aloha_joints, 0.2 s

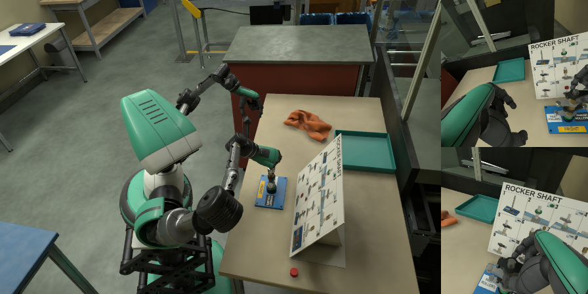R joints 149 26 -109 117 83 -66 126, 485 44 1053, 17 42 -89, 93 -37 0, 19, tips 16 23 124, 15 70 126, 7 45 63, -10 43 56, -22 42 51. L joints 103 74 -45 118 96 -91 53, 450 232 1144, 1 -34 -94, -100 -1 -1, 28, tips 16 -17 124, 15 -76 125, 7 -44 74, -10 -40 66, -21 -39 60. Torso joints 173. Base. Camera 292 -817 1922, 0 75 -66, 99 -10 -12
[1.800, 1.286, -0.794, 2.056, 1.682, -1.583, 0.932, 0.29, 0.016, -0.017, 0.124, 0.015, -0.076, 0.125, 0.007, -0.044, 0.074, -0.010, -0.040, 0.066, -0.021, -0.039, 0.060, 2.607, 0.455, -1.907, 2.049, 1.454, -1.159, 2.195, 0.20, 0.016, 0.023, 0.124, 0.015, 0.070, 0.126, 0.007, 0.045, 0.063, -0.010, 0.043, 0.056, -0.022, 0.042, 0.051, 0.173, 0.000, 0.000, 0.000]

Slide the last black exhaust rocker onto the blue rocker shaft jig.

[1.800, 1.286, -0.794, 2.056, 1.682, -1.583, 0.932, 0.29, 0.016, -0.017, 0.124, 0.015, -0.076, 0.125, 0.007, -0.044, 0.074, -0.010, -0.040, 0.065, -0.021, -0.039, 0.060, 2.607, 0.456, -1.907, 2.049, 1.454, -1.159, 2.195, 0.30, 0.015, 0.017, 0.124, 0.015, 0.077, 0.125, 0.007, 0.044, 0.069, -0.010, 0.041, 0.060, -0.022, 0.041, 0.054, 0.173, 0.000, 0.000, 0.000]
